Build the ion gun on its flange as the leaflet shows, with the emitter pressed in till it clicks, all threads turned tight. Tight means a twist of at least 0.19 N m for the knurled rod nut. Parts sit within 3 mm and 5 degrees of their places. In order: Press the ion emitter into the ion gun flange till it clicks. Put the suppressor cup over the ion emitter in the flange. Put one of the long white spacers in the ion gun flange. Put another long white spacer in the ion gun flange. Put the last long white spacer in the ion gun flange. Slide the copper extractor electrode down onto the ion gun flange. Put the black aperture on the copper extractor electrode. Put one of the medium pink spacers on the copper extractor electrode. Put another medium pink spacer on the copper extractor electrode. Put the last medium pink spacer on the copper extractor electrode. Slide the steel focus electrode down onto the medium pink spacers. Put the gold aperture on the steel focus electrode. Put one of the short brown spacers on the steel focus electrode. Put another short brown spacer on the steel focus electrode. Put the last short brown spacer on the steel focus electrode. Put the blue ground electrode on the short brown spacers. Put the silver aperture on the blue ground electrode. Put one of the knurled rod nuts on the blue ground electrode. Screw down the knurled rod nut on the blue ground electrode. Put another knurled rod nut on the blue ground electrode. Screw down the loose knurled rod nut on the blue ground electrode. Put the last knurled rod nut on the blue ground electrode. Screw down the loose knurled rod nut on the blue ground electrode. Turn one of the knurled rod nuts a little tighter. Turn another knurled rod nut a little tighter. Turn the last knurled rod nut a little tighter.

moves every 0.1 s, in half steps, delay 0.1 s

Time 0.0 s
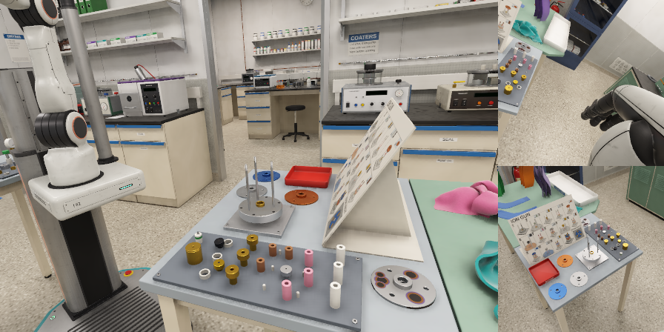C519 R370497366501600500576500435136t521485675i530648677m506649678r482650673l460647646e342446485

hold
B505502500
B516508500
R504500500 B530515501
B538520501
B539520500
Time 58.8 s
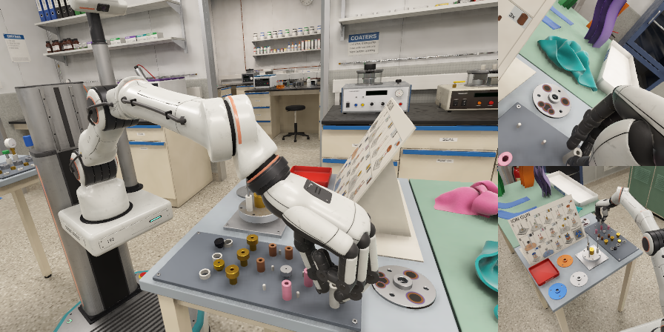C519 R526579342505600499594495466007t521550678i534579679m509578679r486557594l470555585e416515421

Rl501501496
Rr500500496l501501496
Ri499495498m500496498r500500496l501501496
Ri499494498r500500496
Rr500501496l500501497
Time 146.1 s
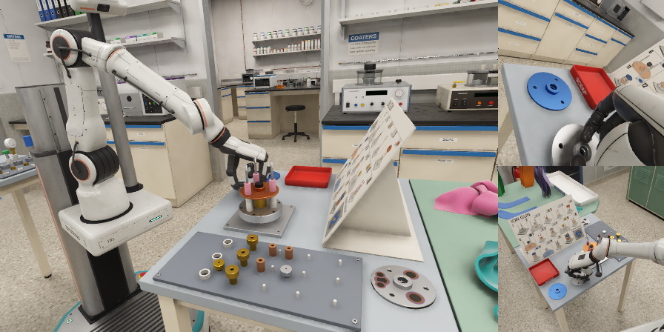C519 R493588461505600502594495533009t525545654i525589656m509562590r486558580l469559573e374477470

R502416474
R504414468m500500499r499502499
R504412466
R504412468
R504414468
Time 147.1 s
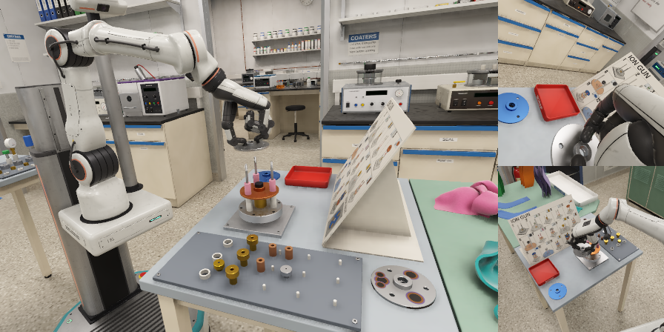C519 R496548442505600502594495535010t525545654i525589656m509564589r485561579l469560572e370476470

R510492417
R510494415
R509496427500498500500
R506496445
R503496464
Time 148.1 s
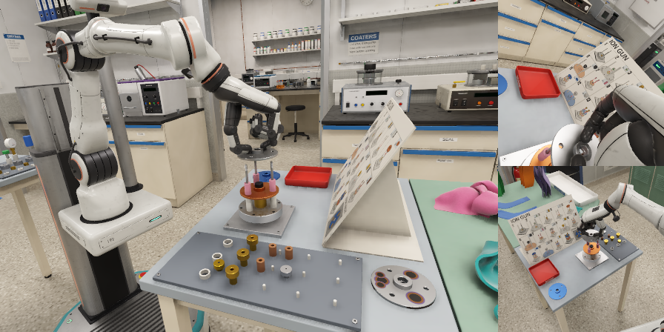C519 R499547418504600502593496537010t525545654i525589656m509564589r485561579l469560572e384479459

R496508500502500502500
R496510500
R496510500502500502500
R496508500502500502500
R496504500
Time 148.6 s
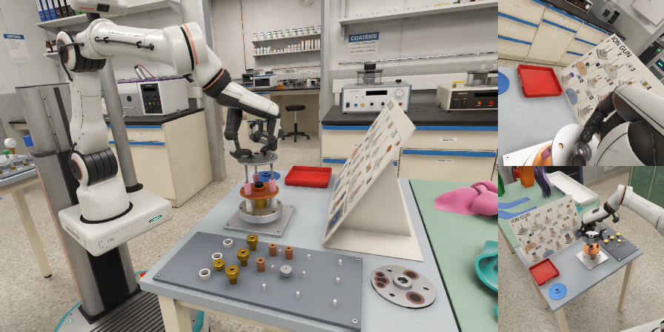C519 R499550418502600504593497537010t525545654i525589656m509564589r485561579l469560572e385480458

hold
hold
hold
R498500500t500513494i502486493
Rt500505498i501495498
Rt500499500i500501500
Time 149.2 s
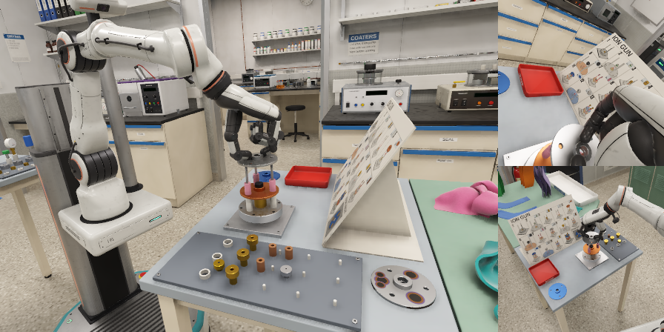C519 R499551418502600504593496537010t525545654i525588656m509564589r485561579l469560572e385480458

Ri500502500
Rt500498500i500502500
Rt500498500i500502500
Rt499494500i499506500m500499503r500499502l500499502
Rt499492500m500499508
Rt499492501m500497510r500497508l501497507
Rm500499510r500498505l502496506
Rm500500508r501496506l501498507
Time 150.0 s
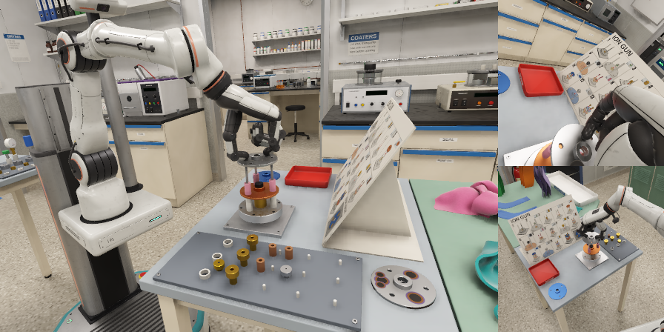C519 R499551418502600504593497537022t524536654i524596656m509562596r486559583l469558575e385480457

Rr501498505l501499505
Rm500501503l500501504
Rr500500503l501500503
Rt499500500r499501502
R496496500r499501502
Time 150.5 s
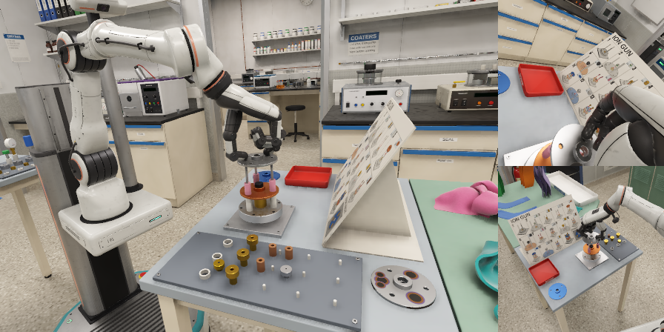C519 R499551418502600504593497537023t524535655i524596656m509562605r486556592l470555584e385480458

R496482500t500501500r500501502
R498466500
R498458500t501502500
R498462500
R498476500
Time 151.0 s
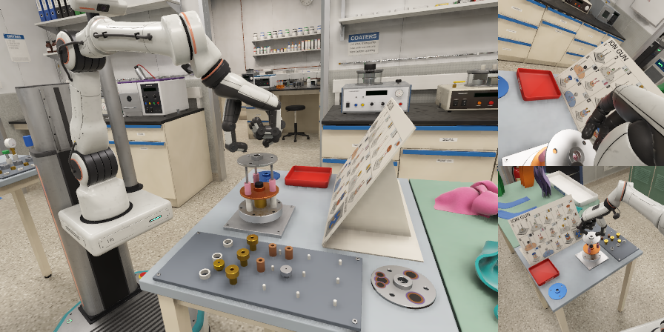C519 R499544418502600504593497537022t524536655i524596656m509562605r486557594l470555585e385480458

R498490500
hold
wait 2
Rt500497505i499506508m499500506r500500501
Rt500483517i500522519m498503528r499498519l500498505
Rt501463522i501540520m497532559r497515555l501501536
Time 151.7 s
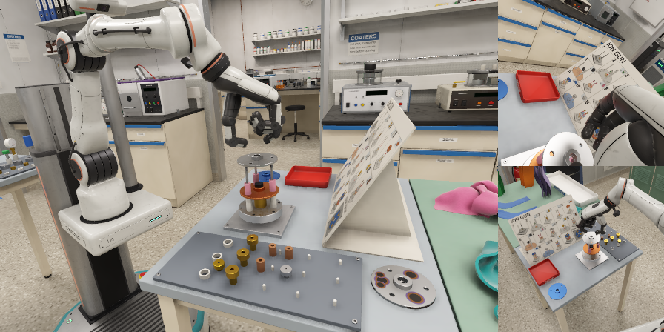C519 R499542418502600504593497537026t524534658i523601662m509562610r486557595l470555585e385480458

Rt499459514i504541510m497576562r493562574l496533565
Rt498469503i503526501m499571539r497593553l489584554
Rt497485498i505510498m500545510l489586521
Rt498492499m500521500r502528500l495549496
Rr501509498l500514494
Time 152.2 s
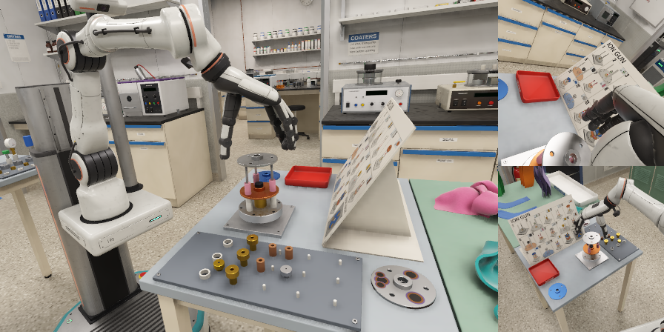C519 R499542418502600504593497537134t522487676i528646678m506639678r482645674l460638651e385480458

Rl501506496
hold
R498504500t500504501i500498500m500495500r500494500l499496502
R496516500498500500500t500510502i500492500m500489500r500487500
R496526500496500500500t500514501i501493499m500488500r500488500l499496502
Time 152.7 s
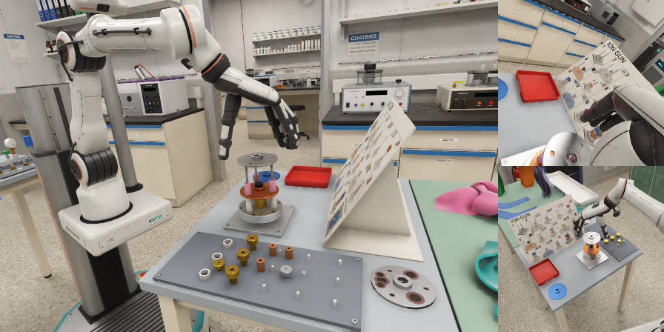C519 R499543418502600504593497537135t521487676i529640679m506645678r483645673l461637651e385480458

R496528500496500498500t500506500i501495498m500495500r500495500
R496522500496500498500t500503500i500500499m500495500r500496500
R496510500t500501500i500499500m500498500
Rt500509501i500496501m500497500
Rt500499500i500499500m500500499
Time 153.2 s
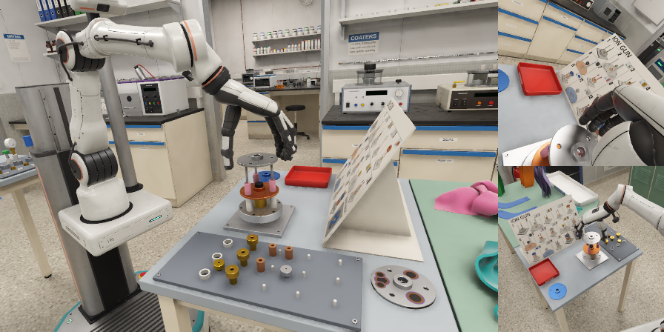C519 R498549417502600501593498537115t521498677i530634678m506635678r483634672l461634652e384479459

Rt500505500i500497500m500497500
Rt500501499m500496500r500495500l500496502
Rt500508500i500492500m500491501r500489500l500490503
Rt500510500i500489500m500488500r500488500l500490503
Rt500505500i500498500m500499500r500496500l500498501
R498498500t500510500i500497500m500500499r499500500l500501500
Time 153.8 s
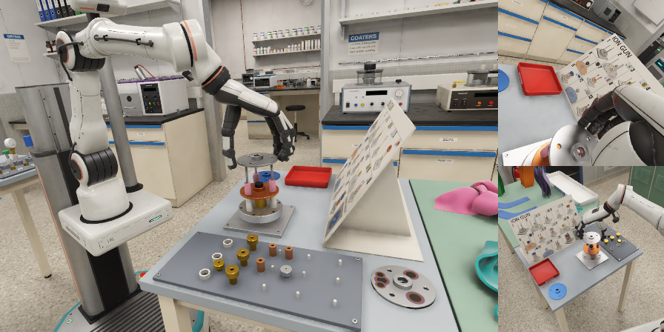C519 R499549417502600501593498537097t521507677i530625678m506625678r483624672l461625655e384479459

Rt501517500i500494501m500499500
Ri500492500m500497500
Rt501517499i499487500m500493500r500497500l500498500
Rr500496500l500497500
Rm500493499
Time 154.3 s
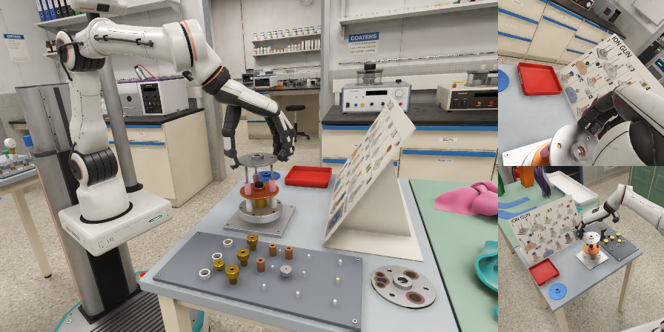C519 R499549417502600501593498537094t522511677i530626678m506626678r482623672l461625655e384479459

hold
R498496500500504500500i500488500
R498492500500512500500
R498490500500520500500
R498490500500528498500
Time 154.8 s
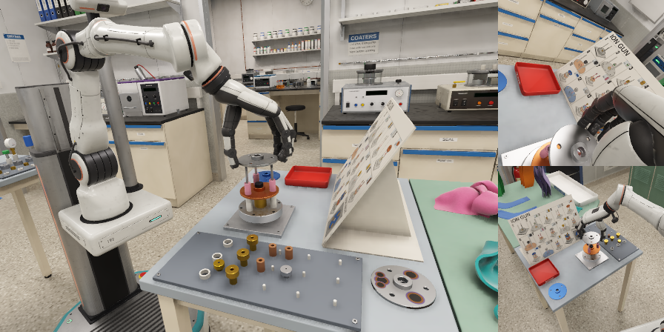C519 R499549417502600501594498533093t522511677i530625678m505625678r482620672l461623655e383479459

R498490500500534498500
R498492502500536498500
R498494502498532498500
R498494500498528500500
R498494500498520500500
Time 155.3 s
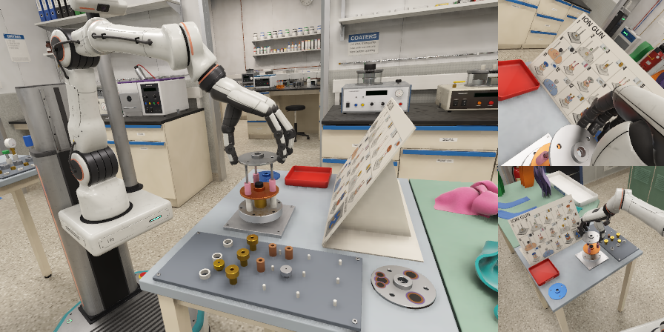C519 R499548417502600501600498503093t522511677i530625678m505625678r482620672l461623655e377477465

hold
hold
hold
R496498500500500500500
R496502500498500502500
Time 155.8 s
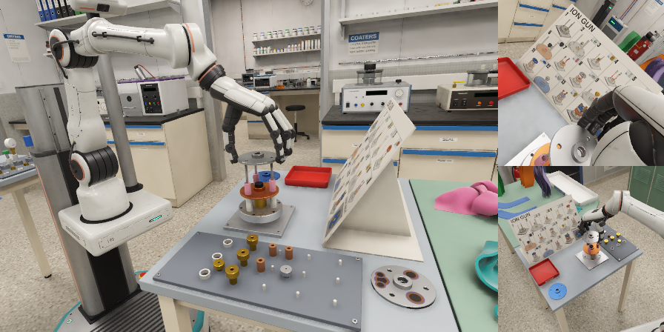C519 R499548417502600500600498494093t522511677i530625678m505625678r482620672l461623655e375477466

R496504500
R498506502500500502500
R498506500
R498506500
R496504500
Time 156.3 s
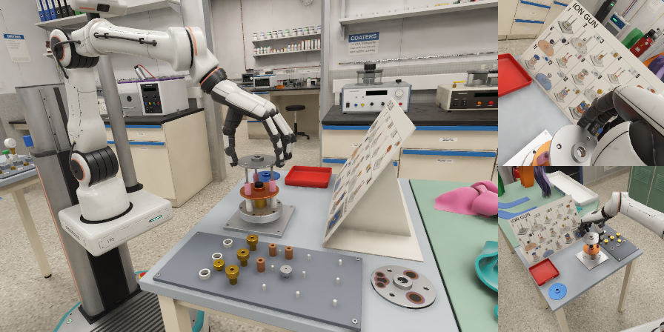C519 R499550417500600500600500494093t522511677i530625678m505625678r482620672l461623655e376477466

R498498500
R498494500
Rt499518499m501494500
hold
R498500500
R498510500
